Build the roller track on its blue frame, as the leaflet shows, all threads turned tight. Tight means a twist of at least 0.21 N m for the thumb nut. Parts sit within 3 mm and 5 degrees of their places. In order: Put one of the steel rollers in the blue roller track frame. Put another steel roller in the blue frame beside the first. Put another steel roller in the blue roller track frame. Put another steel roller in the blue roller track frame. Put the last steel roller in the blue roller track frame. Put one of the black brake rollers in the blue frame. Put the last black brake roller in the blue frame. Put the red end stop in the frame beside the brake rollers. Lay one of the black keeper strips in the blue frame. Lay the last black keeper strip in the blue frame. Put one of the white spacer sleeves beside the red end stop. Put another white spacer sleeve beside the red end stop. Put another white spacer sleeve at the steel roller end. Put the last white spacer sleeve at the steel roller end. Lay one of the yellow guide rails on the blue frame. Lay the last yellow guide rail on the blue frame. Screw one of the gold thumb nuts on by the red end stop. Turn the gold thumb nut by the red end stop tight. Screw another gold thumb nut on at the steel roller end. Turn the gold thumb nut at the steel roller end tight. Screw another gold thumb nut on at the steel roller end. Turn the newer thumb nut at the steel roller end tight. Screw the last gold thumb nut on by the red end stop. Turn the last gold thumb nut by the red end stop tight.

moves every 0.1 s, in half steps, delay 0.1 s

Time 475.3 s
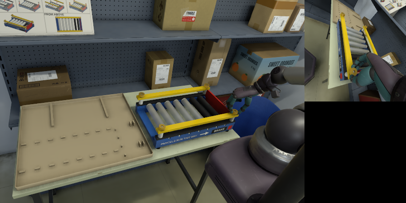C537 R615647443501600499405501531020t516530624i524565626m507564625r490542556l478542551e677552371

hold
hold
hold
hold
hold
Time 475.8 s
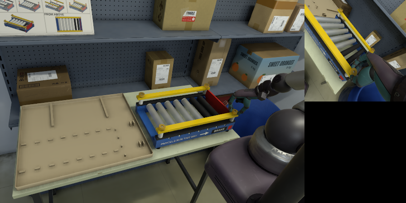C537 R615647443500600500429500571020t515530624i524564626m507564626r490542556l478542551e670539367

R500498498t502510498i498493498m499495498r500501500
R500498498500490500500t501503499i499498499m500498499e515520494
R500500500500454500500t500499500i500501500m500501500r500499500e550574491
R502500500498412500500t500497500i500503500m501503500r500499500
R502500500500376500500t500495500i500505500m500505500
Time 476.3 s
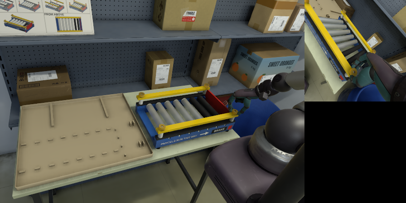C537 R615647443500600500422500562023t516528624i524566626m506565626r490542556l478542551e672541367

R502498500500358500500t500493500i500507500m500507500r500500503l501498502
R500498502500350500500t500496500i500505500r500499504l501497503
R500498502500346500500i500502500m500502500r500499507l501498506
R498500502498344500500l500499505
R498498500498344500500i500499500r500500504
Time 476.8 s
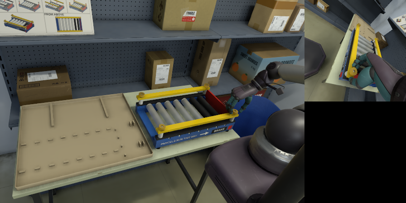C537 R615647444500600501403501474035t515522624i524572626m507572626r490540562l479539556e681565378

R496498499498346500500r500500502l500500502e438526628
R496498499498346500500r500500502l500500502
R494498501498346500500r500500502
R494498501498344498500e415464594
R494496499498344498500e401418578
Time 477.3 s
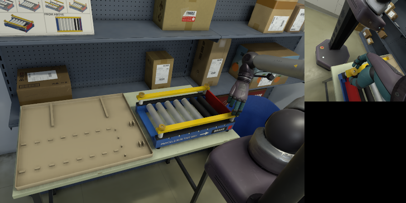C537 R615647444499600501471500404034t515522624i524571626m507572626r490540565l478539559e670571401

R496496499501344496500l501500500e400400560
R496496497501346496500e407398539
R497496495500346498500e427410517
R499496496498346498500
R499496496498346498500
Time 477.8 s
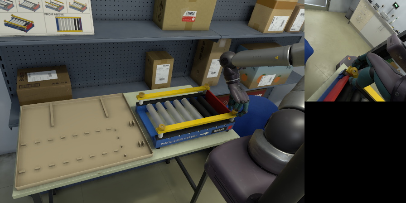C537 R615647444500600501559501419034t515522624i524571626m507572626r490540566l479539559e653555412

R499498496498346498500
R499498496500346498500e513454455
R499498496500346500500
R499498496500346500500e545458418
R499496494500346498500
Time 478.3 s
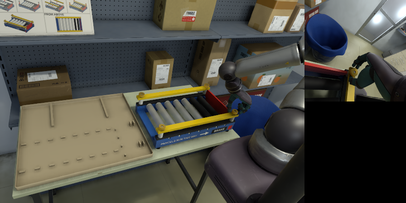C537 R615647444499600500598501518034t515522624i524571626m507572626r490540566l479539559e652545406

R497498493500348498500t500505500i500493500m500494500e562464382
R497496493500368498500
R499498494502394498500i500493500m500494500
R501498496502430500500t500504500i500493499m500494499
R501498496502466500500t500504500i500493499m500499499
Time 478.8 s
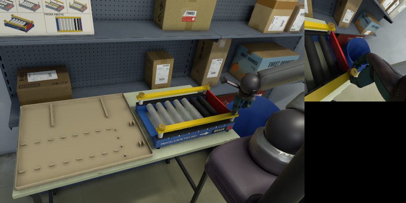C537 R615647443501600500548500588024t515527624i524565626m507567626r490540566l479539559e661538387

R498500498500524502500i499498499e497508522
R498500500500580502500t500502499i499497499m500497499
R498500502500620502500t500506498i498494498m499493498r500500498l500500499e455532612
R498500500500640500500t501511497i498492498m499490497r500500497l500500497
R498498498500648498500t502513497l501500497e442544613
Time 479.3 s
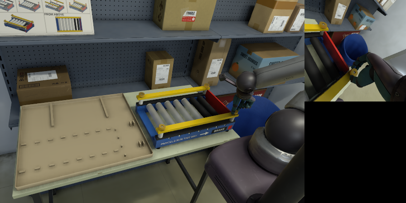C537 R615647444499600500571501570020t515528624i524562625m506565625r490540565l479539559e660539391

R496498497498650498500t502514496r500500497
R496498497498650498500r500500497l501501498
R496498497498650500500i499493498l500500498e470548564
R496498497498652500500t501512497r500500497l500500498
R496500497498652500500l500500498
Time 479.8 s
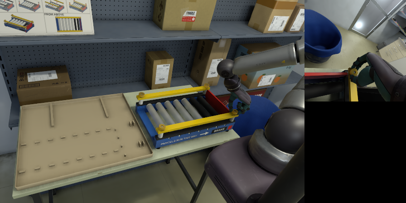C537 R615647444499600501598501480019t515530624i524562626m506565626r490540561l479539555e651546408

R496498497498652500500e509542520
R496498499498650500500r500501497l500501498
R498498500498650502500
R498498500500652502500
R498500500500652502500e552518461
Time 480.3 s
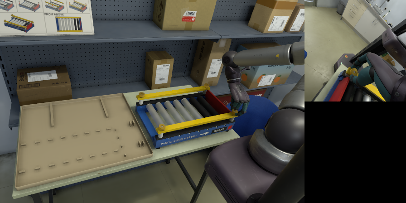C537 R615647444500600500538500407019t516530624i524562626m506565626r490541557l479540552e653554412

R498498500500652500500r499501499l500501499
R498498502500652502500
R498500502500652502500e582520411
R500500502500652502500r500502499e600542390
R500498502500652502500e602550372
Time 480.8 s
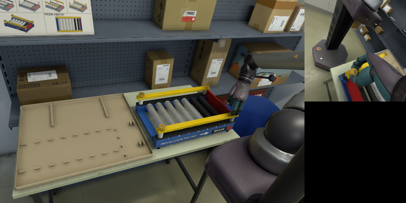C537 R615647443501600500444500417019t516530624i524562626m506565625r490542556l478541551e663555402

R500498502502652502500
R500498502502652502500
R502498500502654500500e534462372
R502498500502654502500
R502498500502650502500
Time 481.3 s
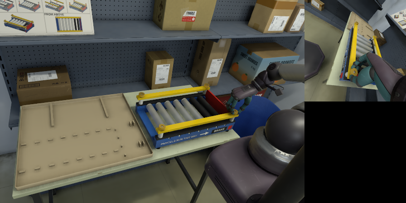C537 R615647443501600500400501491019t516530624i524562626m506565625r490543556l478541551e677557379

R502498500502644502500t499512496e450384440
R502498500502608502500
R504498501504566503500
R504498501
hold
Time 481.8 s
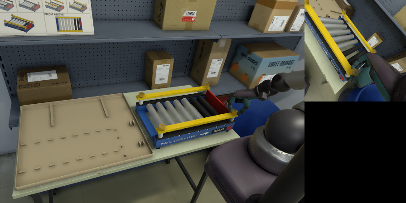C537 R615647443500600500427500568019t515530624i524562626m506565625r490543556l478541551e672540367

R504498501500506500500
hold
hold
hold
R500500498500500500500
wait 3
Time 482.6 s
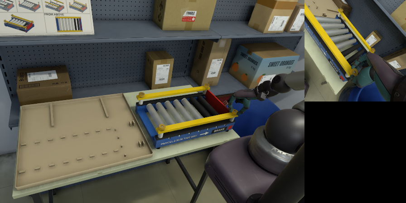C537 R615647443500600500429500570019t515530624i524562626m506565626r490543556l478541551e670539367

R500500498
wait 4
R502498500500500500500t500506499i500496499m500496499
R504498503500492500500t501500500i500501500m500499500
R506498503500456498500t500498500i500502500m500502500
R506498503500416498500t500496500i499504500m500504500
R506498503500382500500t499494500i500509500m500507500r500499502l500499501
R504498503500364500500t499494500i500509499m500505499r500496503l501497503
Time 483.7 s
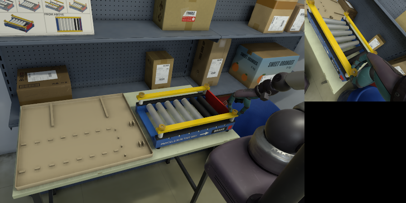C537 R615647443500600500418500557024t515527624i524564626m506567626r490543556l478541551e675546367

R500498502500356502500t500497500i500506499m500502499r500499505l501498505
R498500502500352500500i500501500r500499504
R498500502498352500500r500500506
R496498501498352500500r500499505l500500504
R496498501498352500500
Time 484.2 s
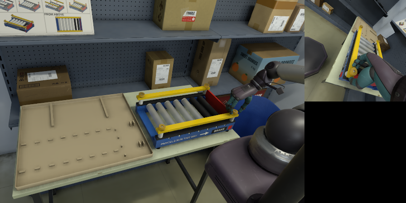C537 R615647444500600501405501469035t515522624i524572625m506572625r490541562l479539556e680567382

R496498499498352500500r500500502l500500502
R496498499498350500500l500500501
R496498499498350498500e425484594
R494498499498350498500e415448580
R494496499501352496500e405416567
